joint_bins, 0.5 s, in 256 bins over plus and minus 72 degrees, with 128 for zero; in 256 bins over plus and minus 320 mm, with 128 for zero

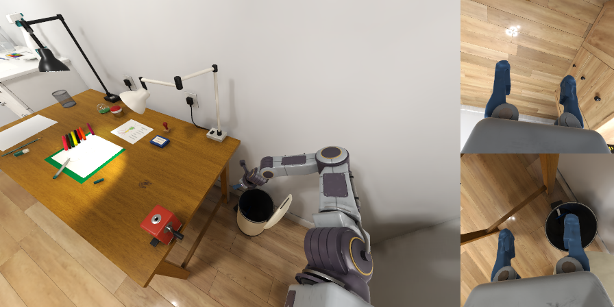R joints 118 89 33 108 35 24 118, 355 -454 670, 47 -15 -87, -31 -95 0, 72. L joints 156 28 50 108 68 -52 75, 348 178 975, 3 -5 -100, -100 -6 -3, 72. Torso joints 406. Base. Head -60 49. Camera 199 -68 1367, 33 -57 -75, -87 -50 0

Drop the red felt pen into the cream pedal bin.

151 122 150 140 170 112 136 253 128 128 128 128 128 128 128 255 128 128 128 128 128 128
